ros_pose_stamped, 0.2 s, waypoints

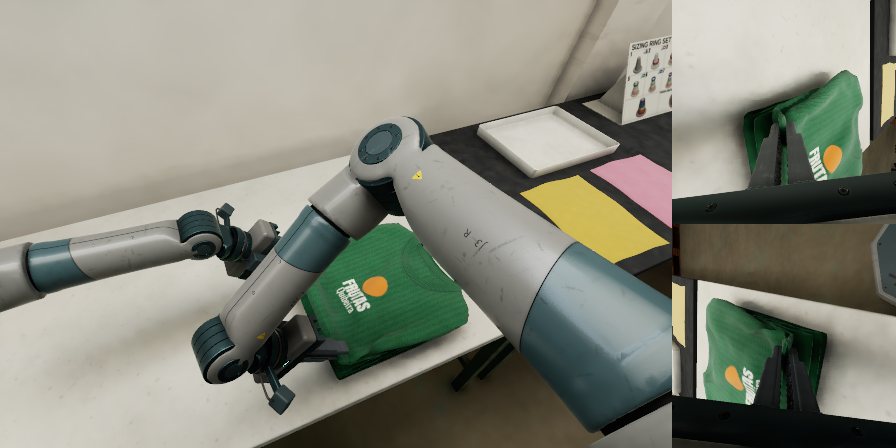R 380 -4 96, 27 -62 -74, -29 67 -68, 8. L 583 84 97, 28 -62 -73, 29 -67 68, 8. Base. Head 0 48. Camera 135 3 738, 67 0 -75, 0 -100 0
right_pose: {position: {x: 0.3797, y: -0.0037, z: 0.0959}, orientation: {x: -0.190, y: 0.912, z: -0.356, w: 0.076}}
right_gripper: {position: 0.0076}
left_pose: {position: {x: 0.5828, y: 0.0844, z: 0.0970}, orientation: {x: 0.911, y: 0.191, z: 0.076, w: 0.358}}
left_gripper: {position: 0.0076}
base: {forward: 0.0000, left: 0.0000, turn_left: 0.000}
head: {pan: 0.001, tilt: 0.838}

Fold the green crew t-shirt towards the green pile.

right_pose: {position: {x: 0.3816, y: -0.0079, z: 0.1065}, orientation: {x: -0.191, y: 0.914, z: -0.349, w: 0.076}}
right_gripper: {position: 0.0071}
left_pose: {position: {x: 0.5839, y: 0.0804, z: 0.1073}, orientation: {x: 0.913, y: 0.193, z: 0.073, w: 0.352}}
left_gripper: {position: 0.0067}
